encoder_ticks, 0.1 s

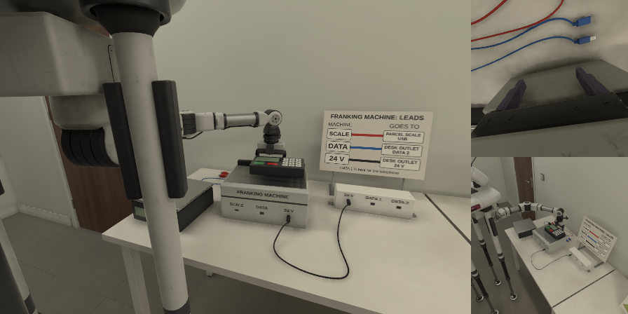R joints 8 87 89 67 93 91 120, 717 -419 114, 0 1 -100, -26 -97 -1, 100. Torso joints 628. Base. Camera -203 -284 455, 96 2 -30, 1 -100 -2
2136,3038,3058,2816,3109,3081,3409,100,628,0,0,2048

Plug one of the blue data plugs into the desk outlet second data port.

2134,3038,3058,2821,3110,3081,3406,100,628,0,0,2048
